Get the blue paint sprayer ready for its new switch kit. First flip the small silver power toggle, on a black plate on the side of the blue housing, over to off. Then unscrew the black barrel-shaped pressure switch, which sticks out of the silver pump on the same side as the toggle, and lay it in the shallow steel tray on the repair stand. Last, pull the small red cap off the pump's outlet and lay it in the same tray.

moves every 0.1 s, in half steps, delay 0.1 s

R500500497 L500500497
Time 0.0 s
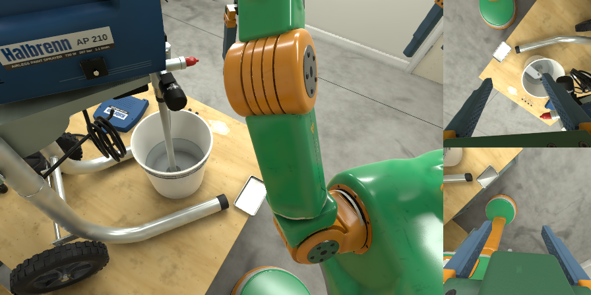C555 R606579364500600499597500523080e632541325 L518579342500600499403500476080e515542297

L503500497501510496500
L503500497503524491500e476514504
L503500497504530487500
L501500499507532484500e468520507
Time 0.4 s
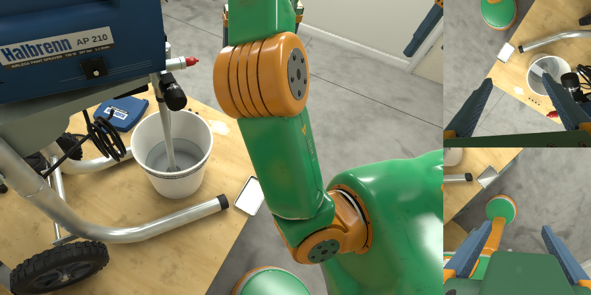C555 R606579364500600499597500523080e632541325 L518579342505600500401505487080e512543297

L503498500508530480500
L506498500510526476500
R503500497 L507498499511522474500
L507498499511520472500
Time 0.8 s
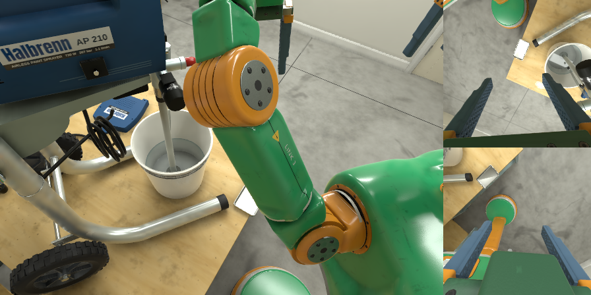C555 R606579364500600499597500523080e632542325 L519579343521598504403521509080e506547297

L507496499512518470500
L506496500514516469500
L507496501515514470500
L507496501515512470500
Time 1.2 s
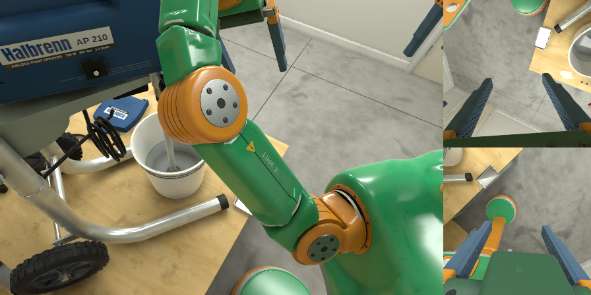C555 R606579364500600499597500523080e632542325 L520578343544589508412541524080e499552295

L507494499517510469500
L507494499518510467500e465540490
L506494500518510470500
L504494501518508470500
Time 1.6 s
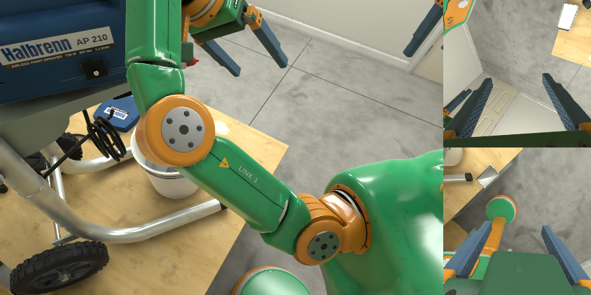C555 R606579364500600499597500523080e632541325 L521577343565575514426557537080e491559293

L506492500519508469500
L506492500519506469500
L506492500521506470500e479544490
L504492499522506471500e480546492
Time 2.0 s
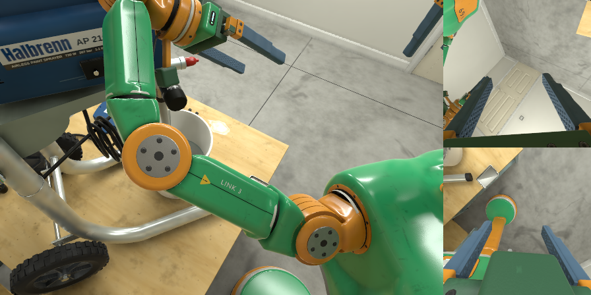C555 R606579364500600499597500523080e632541325 L522576344581555520443566549080e486567290

L503492500522504471500e483546489
L501492501524502473500e486540486
L501492501524502476500e489538489
L500492500524502479500e491538492
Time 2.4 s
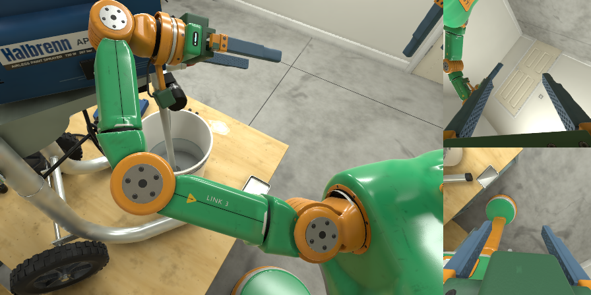C555 R606579364500600499597500523080e632542325 L522574345591533525459567562080e482577287

L500494500521500481500e493538496
L500494500521500484500
L500496500521498487500
L499496499521498487500
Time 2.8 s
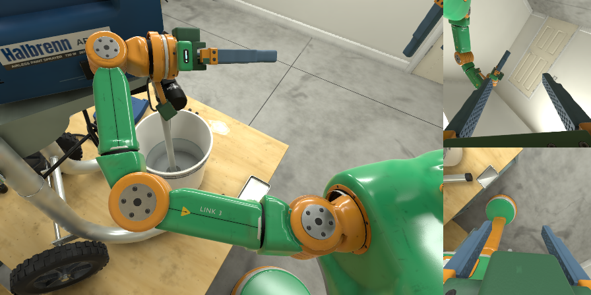C555 R606579364500600499597500523080e632542325 L521573345595515529468560573080e480585285

L496496499523496488500
L496496501525494491500
L493498501528492494500
L490500502532490495500
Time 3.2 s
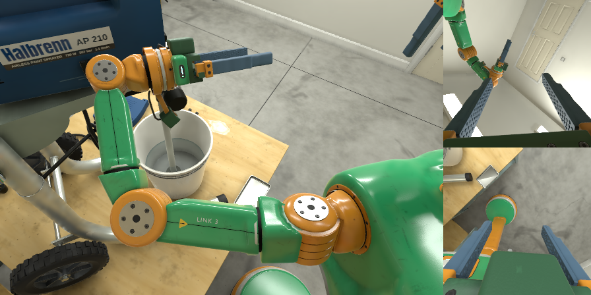C555 R606579364500600499597500523080e632542325 L520572346594502534470549582080e480591282

L489502500534488500500
L487502502533484507500
L484504502531482511500e503518483
L484506502530482515500e504524490
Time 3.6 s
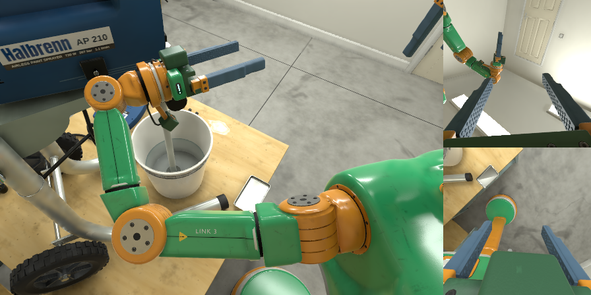C555 R606579364500600499597500523080e632542325 L517573347590494543460527588080e480596278

L482510502526482520500e506526491
L480510500523482522500e507528496
L477512497520480522500e507530499
L477512497519480524500e507526499
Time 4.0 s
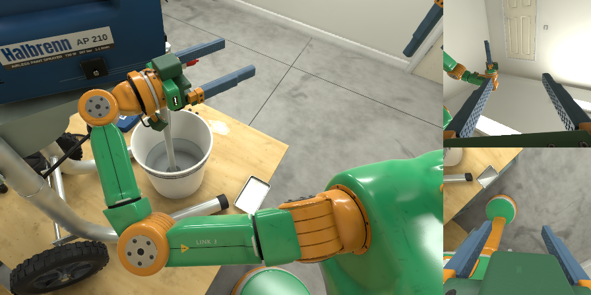C555 R606579364500600499597500523080e632542325 L512575348584497554446503584080e481602276

L475512497516480527500e504514496
L472514497513480530500
L470516496512480531500
L470516496509482531500
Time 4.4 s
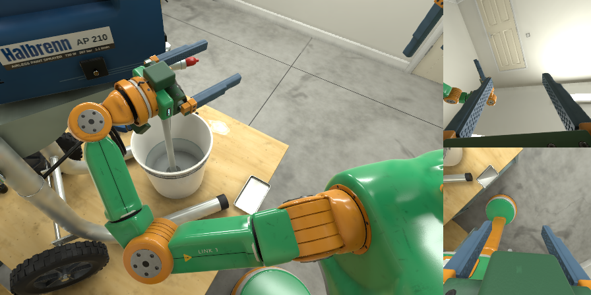C555 R606579364500600499597500523080e632541325 L505578348575506566436481575080e482606275

L469516495509482531500
L465516493507482532500
L460518492505482532500
L457518489503482534500
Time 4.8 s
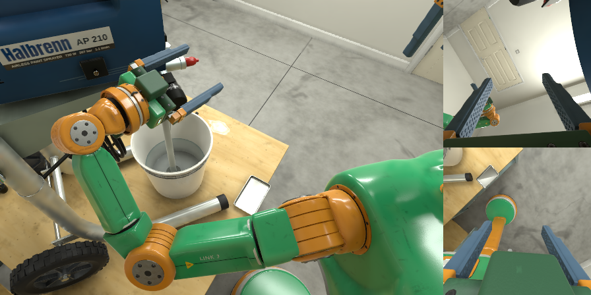C555 R606579364500600499597500523080e632541325 L497581347563517576433461564080e483607273

L455518489503482534500
L452518489503482534500
L448518488503480531500
L443518484503480531500e504502484
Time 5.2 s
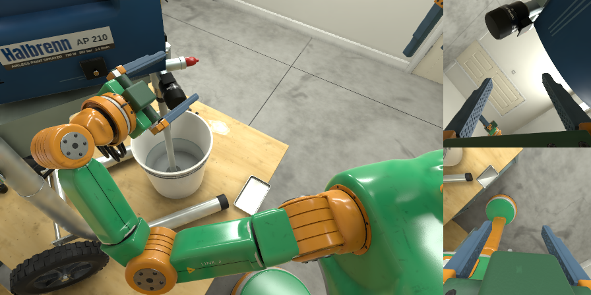C555 R606579364500600499597500523080e632541325 L486585345546528584438443553080e483607271

L442518482505480532500
L439516482506478531500
L443514484507476527500
L450510485509476523500
